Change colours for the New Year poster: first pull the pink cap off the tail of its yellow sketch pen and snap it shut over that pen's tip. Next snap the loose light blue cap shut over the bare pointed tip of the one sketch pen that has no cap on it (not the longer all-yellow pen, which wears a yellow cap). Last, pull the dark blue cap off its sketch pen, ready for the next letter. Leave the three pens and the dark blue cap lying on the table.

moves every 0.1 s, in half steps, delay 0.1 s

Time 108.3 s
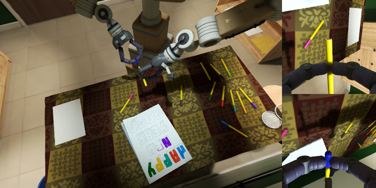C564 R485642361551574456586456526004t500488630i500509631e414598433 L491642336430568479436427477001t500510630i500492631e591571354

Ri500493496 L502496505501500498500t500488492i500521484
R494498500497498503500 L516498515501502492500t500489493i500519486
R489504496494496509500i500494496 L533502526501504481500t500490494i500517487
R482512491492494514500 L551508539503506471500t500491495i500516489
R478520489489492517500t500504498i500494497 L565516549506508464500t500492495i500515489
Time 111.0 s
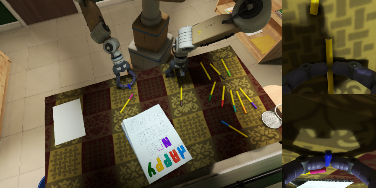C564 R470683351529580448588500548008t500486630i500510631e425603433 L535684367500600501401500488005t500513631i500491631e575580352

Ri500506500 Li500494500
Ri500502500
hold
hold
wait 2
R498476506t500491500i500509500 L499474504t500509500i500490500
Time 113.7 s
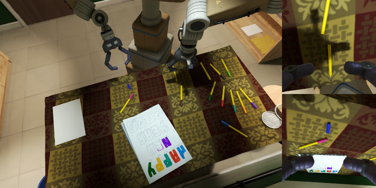C564 R464655363529580448588500548039t500472630i500527631e403598439 L536655356500600501401500488040t500529631i500472631e582560349

done
